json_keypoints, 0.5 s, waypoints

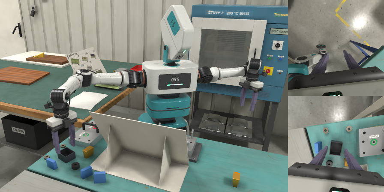R 429 -633 962, 0 0 -100, -62 78 0, 71. L 310 400 1027, 0 0 -100, 97 24 0, 64. Base. Camera 1488 -514 1622, -90 22 -37, 23 97 1
{"right": {"points": [429.1, -633.4, 1081.7, 456.8, -668.5, 961.5, 400.6, -597.5, 962.0]}, "left": {"points": [310.7, 399.9, 1147.0, 351.1, 409.8, 1026.9, 269.6, 389.9, 1027.1]}, "base": [0.0, 0.0, 0.000]}

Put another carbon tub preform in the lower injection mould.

{"right": {"points": [430.1, -633.4, 1059.4, 457.5, -668.6, 939.2, 401.6, -597.4, 939.6]}, "left": {"points": [310.7, 400.1, 1146.8, 351.1, 410.0, 1026.7, 269.6, 390.2, 1026.9]}, "base": [0.0, 0.1, 0.000]}
